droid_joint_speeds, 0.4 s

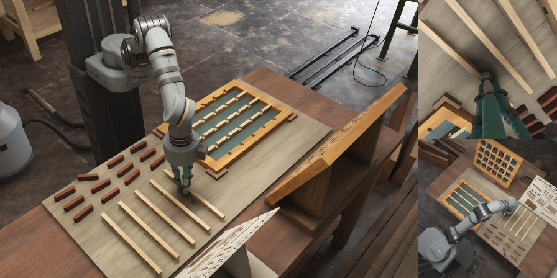R joints 9 15 43 85 -16 59 -40, 609 -193 41, 1 0 -100, 0 -100 0, 20. Torso joints 653. Base. Camera 1186 -688 963, -50 52 -69, 72 70 1

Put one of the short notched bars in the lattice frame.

[0.02, -0.04, -0.14, -0.06, -0.08, 0.24, -0.06, 0.89, 0.000, 0.000, 0.000, 0.000]
